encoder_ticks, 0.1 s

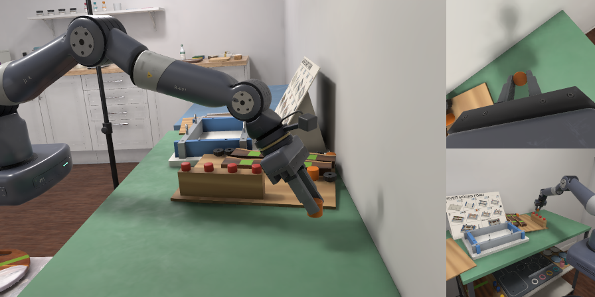R joints 16 77 28 -2 43 5, 811 -219 62, 50 -17 -85, -33 -95 0, 26. Torso joints 509. Base. Camera 736 -913 379, -12 95 -28, 99 10 -7
2228,2927,2371,2023,2534,2099,26,509,0,0,2048

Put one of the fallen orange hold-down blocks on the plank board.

2182,2868,2474,1990,2501,2179,0,509,0,0,2048
